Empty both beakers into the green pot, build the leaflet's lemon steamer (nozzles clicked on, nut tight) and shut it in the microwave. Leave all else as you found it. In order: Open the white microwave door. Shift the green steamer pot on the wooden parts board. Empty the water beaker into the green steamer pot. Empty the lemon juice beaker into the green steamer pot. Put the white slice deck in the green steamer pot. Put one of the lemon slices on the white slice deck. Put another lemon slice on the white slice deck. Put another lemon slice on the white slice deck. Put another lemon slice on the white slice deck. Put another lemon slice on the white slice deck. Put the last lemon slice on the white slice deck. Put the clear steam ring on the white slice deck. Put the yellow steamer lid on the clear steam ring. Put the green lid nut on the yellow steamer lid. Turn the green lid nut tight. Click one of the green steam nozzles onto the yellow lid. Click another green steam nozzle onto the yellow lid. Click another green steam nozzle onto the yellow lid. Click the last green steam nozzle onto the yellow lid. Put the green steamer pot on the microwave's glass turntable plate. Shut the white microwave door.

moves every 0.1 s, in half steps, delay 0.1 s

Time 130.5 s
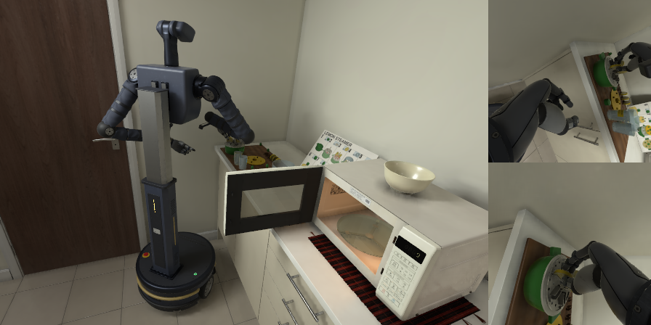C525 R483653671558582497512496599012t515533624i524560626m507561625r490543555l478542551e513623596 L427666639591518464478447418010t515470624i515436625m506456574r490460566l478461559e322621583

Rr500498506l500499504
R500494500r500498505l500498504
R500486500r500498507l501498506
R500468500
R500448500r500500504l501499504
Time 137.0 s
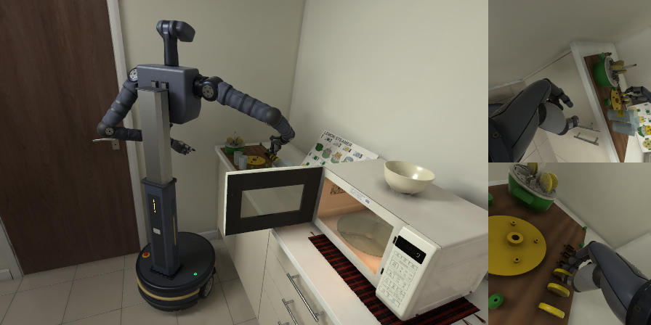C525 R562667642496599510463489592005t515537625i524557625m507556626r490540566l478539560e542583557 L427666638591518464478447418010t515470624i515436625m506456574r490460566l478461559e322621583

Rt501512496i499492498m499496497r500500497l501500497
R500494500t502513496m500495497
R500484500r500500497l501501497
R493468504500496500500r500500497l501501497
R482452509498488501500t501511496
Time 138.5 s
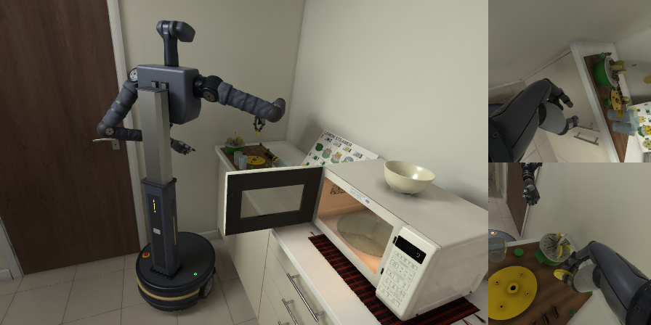C525 R532629658490599496413493548002t515539624i524555626m507556625r490542557l478541552e545582572 L427666638591518464478447418010t515470624i515436625m506456574r490460566l478461559e322621583

R422484544491450500500
R419494543493448499500
R417500544493446499500
R414500543492446498500e461510609
R414500543494446497500e459492606
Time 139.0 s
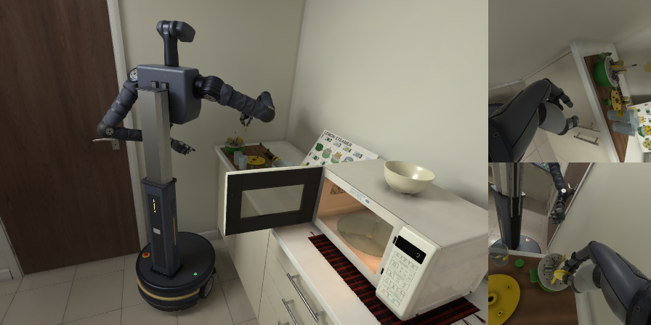C525 R510626669495599484400495502002t514539624i523555626m507556625r490542556l478542551e539590600 L427666638591518464478447418010t515470624i515436625m506456574r490460566l478461559e322621583

R416502542494448497500e460472603
R428516536494454497500e461468589
R446536526496466497500e466480564
R467558515497480499500e470504537
R488578507500490500500
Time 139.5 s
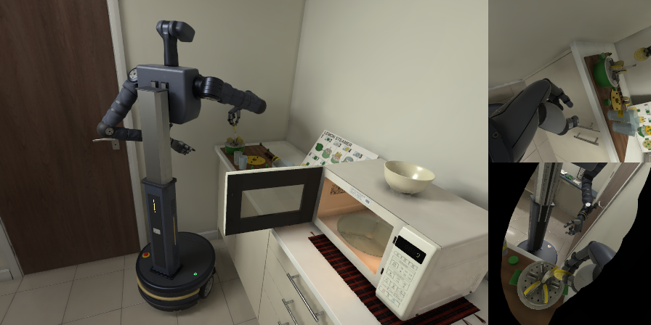C525 R492631679506598479408497462002t514539624i523555626m507556625r490542556l478542551e529585625 L427666639591518464478447418010t515470624i515436625m506456574r490460566l478461559e322621583

R498576501t503510497i499493497m499495498
R502556499
R500530500
hold
hold
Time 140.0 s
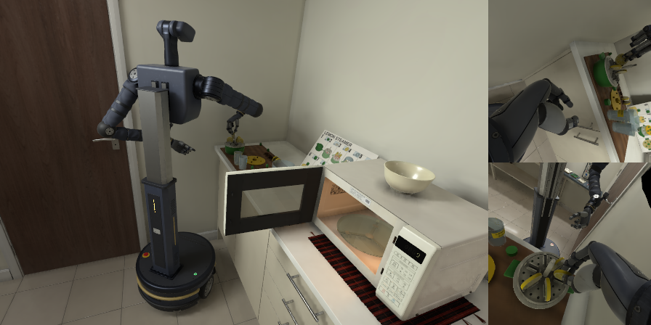C525 R492646679506598479409497459002t515538624i524554625m506556625r490542556l478542551e524590627 L427666639591518464478447418010t515470624i515436625m506456574r490460566l478461559e322621583

R499500498
hold
R502502499500504500500
R500504500501510497500
R499508498501510497500
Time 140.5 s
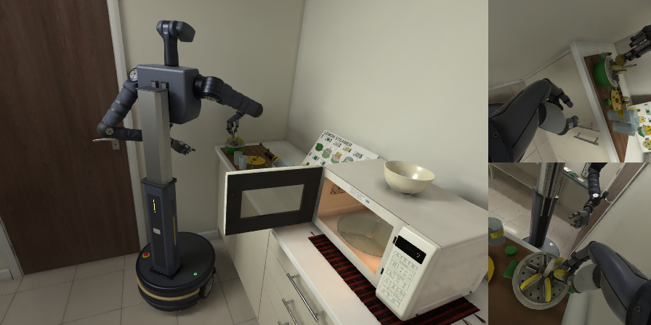C525 R491646679506598479407498463002t515538624i524554625m506556625r490542556l478542551e524591626 L427666639591518464478447418010t515470624i515436625m506456574r490460566l478461559e322621583

R499512498
R500516500
R500518500
R500516500
R500512500
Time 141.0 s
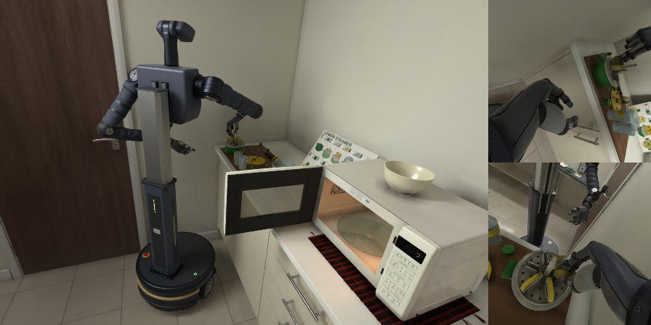C525 R491650679506598479407498465002t515538624i524554625m506556625r490542556l478542551e524593626 L427666639591518464478447418010t515470624i515436625m506456574r490460566l478461559e322621583

R500506500
R500502500
hold
hold
Rt501508498i499495498m500497499
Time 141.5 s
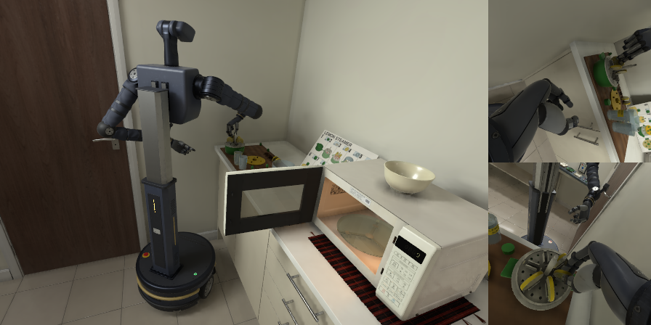C525 R491651679506598480407498465002t515538624i524554625m506556625r490542556l478542551e524593626 L427666638591518464478447418010t515470624i515436625m506456574r490460566l478461559e322621583

Rt500502500i500499500m500499500
Rt500499500i500501500m500501500
Rt500498500i500503500m500502500
Rt500497500i500504500m500504500
Rt500497500
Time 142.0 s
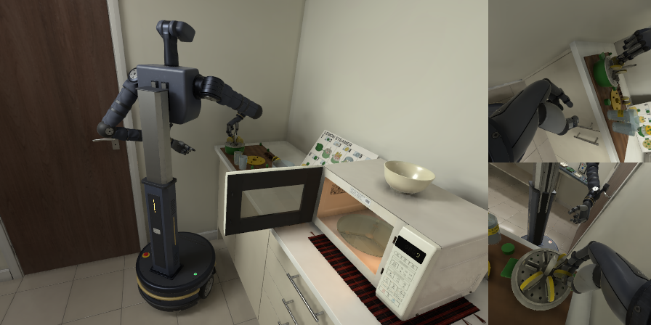C525 R491651679506598480407498464007t514536625i524557625m506559625r490542556l478542551e524593626 L427666638591518464478447418010t515470624i515436625m506456574r490460566l478461559e322621583

Ri500504500m500502500r500499502l500499501
Rt501498500r500500504l501498503
Rr500499503l501498506
Rr500499506l500499503
R500498500l500500502
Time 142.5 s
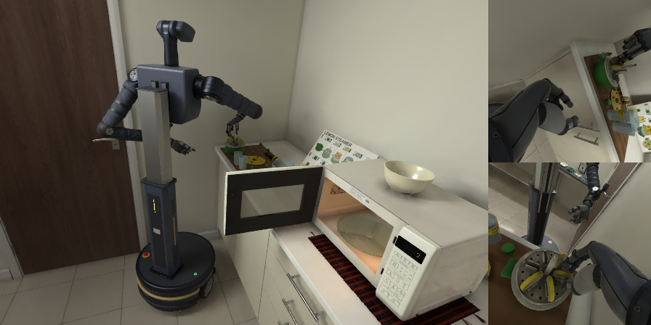C525 R491651679506598480407498465013t515533625i524561625m506560625r490542560l479540555e524593626 L427666638591518464478447418010t515470624i515436625m506456574r490460566l478461559e322621583

R500492500m500501500r500499505l500500502
R500480500r500500502
R500462500r500500502
R500442500l501500502
R506428494500504500500e525468491
